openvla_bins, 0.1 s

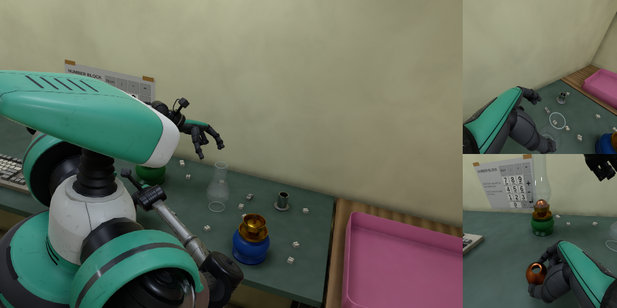R -329 165 1279, -68 50 53, 33 -44 84, 28, tips 15 16 124, 15 73 126, 6 44 68, -10 40 60, -21 40 55. L -70 -13 1336, 46 89 3, -62 35 -70, 84, tips 15 3 124, 23 -96 126, 6 -96 126, -10 -40 66, -22 -39 60. Base. Camera 868, 11 -86 -49

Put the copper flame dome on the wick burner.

142 121 120 128 131 130 35 128 128 128 128 128 128 128 128 127 128 128 127 128 128 127 128 128 128 128 128 128 223 128 128 128 128 128 128 128 128 128 128 128 128 128 128 128 128 128 128
